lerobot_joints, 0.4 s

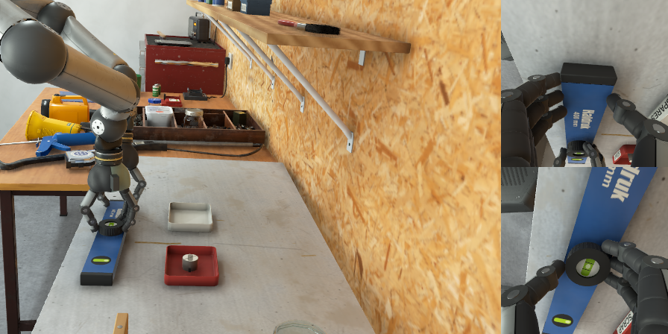R joints 50 54 -82 101 -68 -26 127, 422 -293 785, 1 1 -100, 100 4 1, 53, tips 0 -33 145, 23 29 147, 0 38 147, -23 31 147. L joints 67 -5 -107 56 -53 1 -49, 485 -134 773, -9 -28 -96, 94 -35 2, 52, tips 0 37 145, 23 -34 146, 0 -33 146, -23 -29 145. Torso joints 821. Base. Camera 148 -1470 1320, 45 84 -30, 89 -45 8
{"right_j1.pos": 50.4, "right_j2.pos": 54.5, "right_j3.pos": -81.8, "right_j4.pos": 101.0, "right_j5.pos": -68.0, "right_j6.pos": -26.3, "right_j7.pos": 127.3, "right_grip.pos": 42, "right_thumb_x.pos": 0.0, "right_thumb_y.pos": -33.0, "right_thumb_z.pos": 144.9, "right_index_x.pos": 23.0, "right_index_y.pos": 29.4, "right_index_z.pos": 146.5, "right_middle_x.pos": 0.0, "right_middle_y.pos": 37.8, "right_middle_z.pos": 147.3, "right_ring_x.pos": -23.0, "right_ring_y.pos": 31.1, "right_ring_z.pos": 146.6, "left_j1.pos": 67.1, "left_j2.pos": -5.1, "left_j3.pos": -107.0, "left_j4.pos": 56.4, "left_j5.pos": -53.3, "left_j6.pos": 0.8, "left_j7.pos": -49.3, "left_grip.pos": 41, "left_thumb_x.pos": 0.0, "left_thumb_y.pos": 36.7, "left_thumb_z.pos": 144.5, "left_index_x.pos": 23.0, "left_index_y.pos": -34.4, "left_index_z.pos": 146.1, "left_middle_x.pos": 0.0, "left_middle_y.pos": -33.3, "left_middle_z.pos": 146.3, "left_ring_x.pos": -23.0, "left_ring_y.pos": -28.8, "left_ring_z.pos": 145.0, "t1.pos": 820.7, "forward.pos": 0.0, "left.pos": 0.0, "turn_left.pos": 0.0}

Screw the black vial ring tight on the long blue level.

{"right_j1.pos": 53.3, "right_j2.pos": 54.8, "right_j3.pos": -85.7, "right_j4.pos": 101.2, "right_j5.pos": -66.3, "right_j6.pos": -25.3, "right_j7.pos": 86.2, "right_grip.pos": 57, "right_thumb_x.pos": 0.0, "right_thumb_y.pos": -43.5, "right_thumb_z.pos": 144.9, "right_index_x.pos": 23.0, "right_index_y.pos": 41.9, "right_index_z.pos": 146.5, "right_middle_x.pos": 0.0, "right_middle_y.pos": 45.7, "right_middle_z.pos": 146.7, "right_ring_x.pos": -23.0, "right_ring_y.pos": 41.7, "right_ring_z.pos": 146.6, "left_j1.pos": 66.9, "left_j2.pos": -5.9, "left_j3.pos": -107.3, "left_j4.pos": 54.8, "left_j5.pos": -53.6, "left_j6.pos": 1.8, "left_j7.pos": -49.6, "left_grip.pos": 30, "left_thumb_x.pos": 0.0, "left_thumb_y.pos": 19.7, "left_thumb_z.pos": 141.6, "left_index_x.pos": 23.0, "left_index_y.pos": -22.9, "left_index_z.pos": 143.8, "left_middle_x.pos": 0.0, "left_middle_y.pos": -22.9, "left_middle_z.pos": 144.5, "left_ring_x.pos": -23.0, "left_ring_y.pos": -19.7, "left_ring_z.pos": 142.7, "t1.pos": 820.4, "forward.pos": 0.1, "left.pos": 0.0, "turn_left.pos": 0.0}
